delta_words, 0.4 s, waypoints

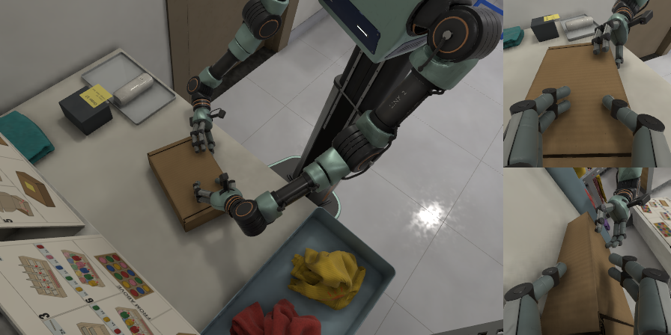R -23 1019 652, 14 19 -97, -42 -88 -23, 61, tips 0 -39 145, 12 39 147, -12 39 147. L -4 986 515, -46 58 68, 87 15 47, 46, tips 0 31 145, 12 -32 146, -12 -32 147. Base. Camera 1080, 11 86 51, 99 -12 0

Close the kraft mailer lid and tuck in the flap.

R right 8 up 32 away 37 cw 1 tipleft 3 open 1t500499500i500500500m500500500 L right 3 up 9 near 1 tipnear 5 cw 2 tipleft 4 open 14t500516502i500500500m500502499 B500500500
